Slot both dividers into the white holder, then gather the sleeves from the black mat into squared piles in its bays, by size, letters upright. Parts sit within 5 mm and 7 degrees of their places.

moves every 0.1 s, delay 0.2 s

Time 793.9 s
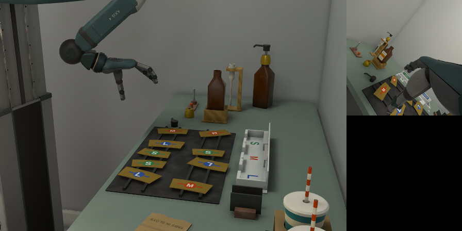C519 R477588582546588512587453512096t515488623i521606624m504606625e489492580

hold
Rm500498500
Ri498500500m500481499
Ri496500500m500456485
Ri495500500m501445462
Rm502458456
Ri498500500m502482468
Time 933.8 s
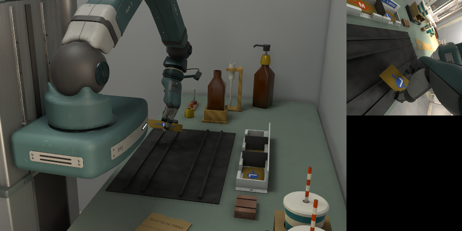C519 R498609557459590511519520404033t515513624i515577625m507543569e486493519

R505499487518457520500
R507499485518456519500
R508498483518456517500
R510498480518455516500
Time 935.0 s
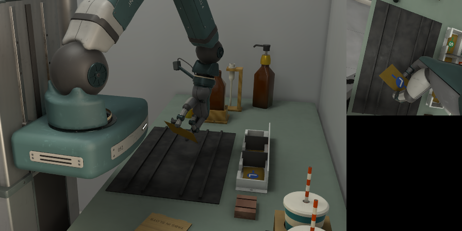C519 R516606529457563436531577555032t515513624i515577625m507543569e495482501

R531496476512450502500
R532496478511450500500
R533496479509450499500
R534496480508449497500
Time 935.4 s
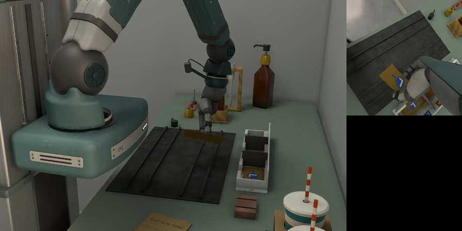C519 R531604518504575434479565573032t515513624i515577625m507543569e497478493

R535497482507450496500
R532500484505453495500
R529505487503456495500
R522511491502467495500
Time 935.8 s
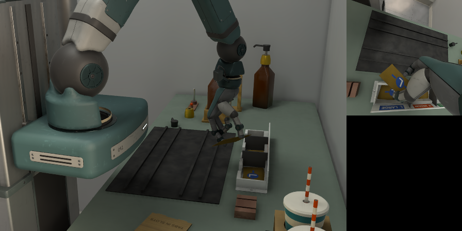C519 R547603511547580463435560547032t515513624i515577625m507543569e498476486

R514516494501479496500
R506512497500490498500
hold
hold
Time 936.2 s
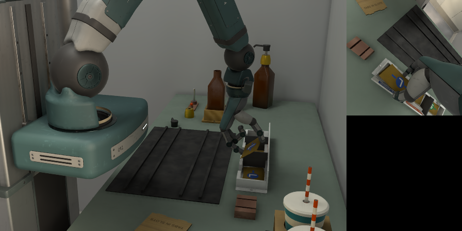C519 R556608508562577489425563519032t515513624i515577625m507543569e502478485

R500499499500500500500
hold
R500500500
R499502500
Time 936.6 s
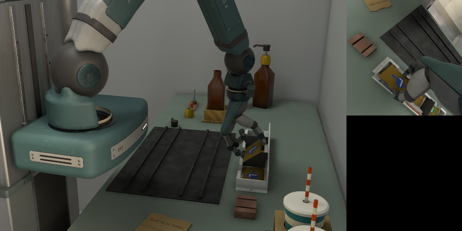C519 R556609508563577490425563518032t515513624i515577625m507543569e502478485

R499508500501500499500
R498515501501500498500
R498520501
R499520500
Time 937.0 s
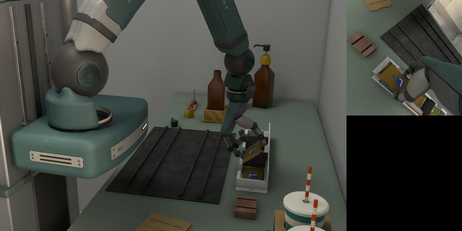C519 R556612508564577491425564518032t515513624i515577625m507543569e504479486

R499517500
R499512500t500503500m500500499
R499506500t500501500i500499500
Rt500499500i500501500m500500501
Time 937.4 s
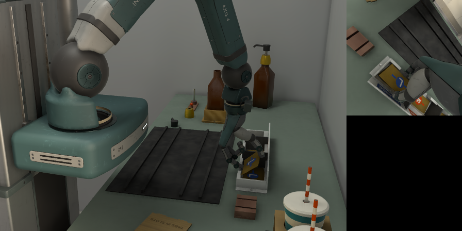C519 R556619508564577491426564518033t515513624i515577625m507543569e508483489

Rt500497500i500504500m500500501
Rt500495500i500505500
R500500500
Rt500498500i500503500m500500502
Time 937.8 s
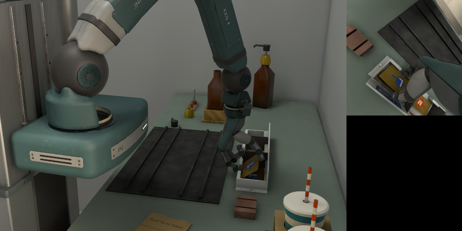C519 R555620508564576491426564518037t515510624i515581625m507543570e508484489

Ri500502500m500500503
Rm500500504
Rt500501500
R499499500
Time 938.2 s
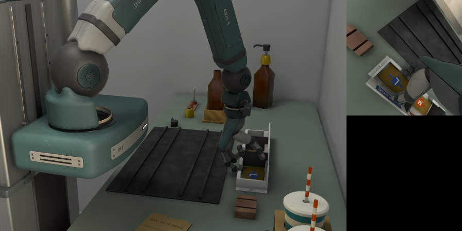C519 R556620508564576491426564518041t515508624i515584625m507543572e508484489

R498499500500499499500
R498499500
R498499500500500500500
hold
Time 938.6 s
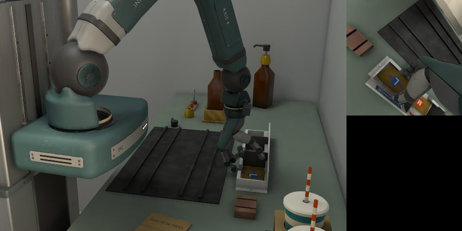C519 R555620509564576492426565518040t515509624i515584625m507543574e508483489

R500500500
hold
R500499500
R497496500500499500500
R495492501
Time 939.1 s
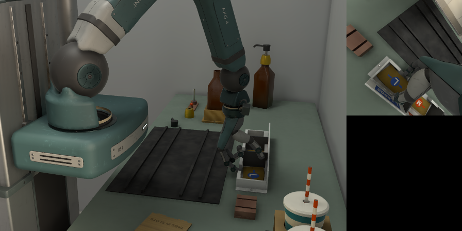C519 R555619509564576492426565518040t515509624i515584625m507543574e507483489

R497485501
R498476500
R492467497500499500500
R482462494500498500500
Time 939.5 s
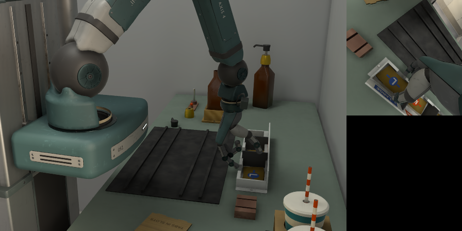C519 R553611509564576492426565517040t515509624i515584625m507543574e503479487

R466468490500497500500
R453477486500496500500
R450485486500495500500
R454490487500494501500
